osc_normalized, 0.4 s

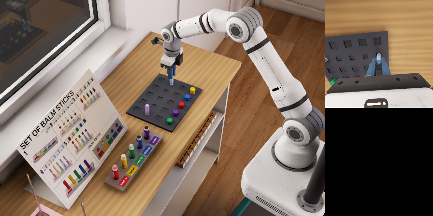R 672 -48 865, 0 0 -100, 16 -99 0, 14. Camera -202 1101 2148, 44 -54 -72, -78 -63 0

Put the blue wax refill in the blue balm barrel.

[-0.066, 0.205, 0.280, 0.000, 0.000, 0.000, 0.83]
